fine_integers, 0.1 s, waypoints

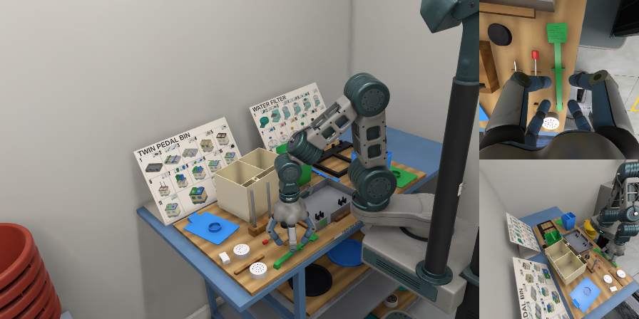R 316 317 78, 0 -1 -100, -77 63 0, 50, tips 0 -32 158, 37 0 158, 0 37 158, -37 0 158. Base. Camera -431 1003 926, 72 -50 -48, -61 -79 -10
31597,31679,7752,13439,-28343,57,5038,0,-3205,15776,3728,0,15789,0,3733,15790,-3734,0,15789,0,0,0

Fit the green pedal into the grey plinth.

31487,32546,6839,13782,-28200,-59,4100,0,-2805,15576,3128,0,15589,0,3133,15590,-3135,0,15589,-1,0,0
